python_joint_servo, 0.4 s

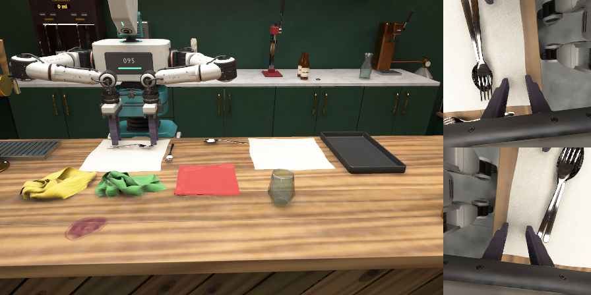R joints 94 23 -100 122 89 -81 9, 312 -47 933, 0 0 -100, 100 1 0, 38. L joints 92 37 -99 130 87 -83 3, 313 113 933, 0 0 -100, -100 0 0, 36. Torso joints 397. Base. Camera 1599 353 1463, -91 3 -40, 3 100 1
right.servo_j([1.646, 0.393, -1.746, 2.137, 1.554, -1.413, 0.159])
right.gripper.move(0.038)
left.servo_j([1.613, 0.642, -1.727, 2.266, 1.514, -1.449, 0.054])
left.gripper.move(0.036)
torso.move(0.397)
base.move(0.000, 0.000, 0.000)

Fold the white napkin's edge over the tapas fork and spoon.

right.servo_j([1.641, 0.394, -1.751, 2.120, 1.550, -1.409, 0.140])
right.gripper.move(0.028)
left.servo_j([1.608, 0.642, -1.730, 2.248, 1.509, -1.445, 0.036])
left.gripper.move(0.028)
